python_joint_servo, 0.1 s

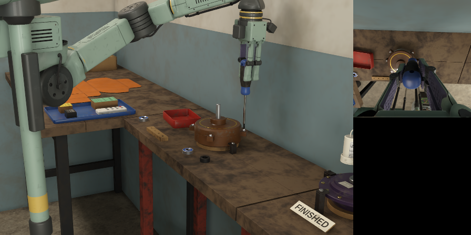R joints -8 111 78 75 71 107 -52, 695 -300 1023, -2 2 -100, -34 -94 -1, 31. Torso joints 603. Base. Camera -400 -1068 1282, 69 66 -28, 69 -72 0
arm.servo_j([-0.136, 1.943, 1.368, 1.306, 1.240, 1.875, -0.913])
arm.gripper.move(0.031)
torso.move(0.603)
base.move(0.000, 0.000, 0.000)

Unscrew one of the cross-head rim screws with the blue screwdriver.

arm.servo_j([-0.128, 1.916, 1.332, 1.317, 1.285, 1.902, -0.420])
arm.gripper.move(0.022)
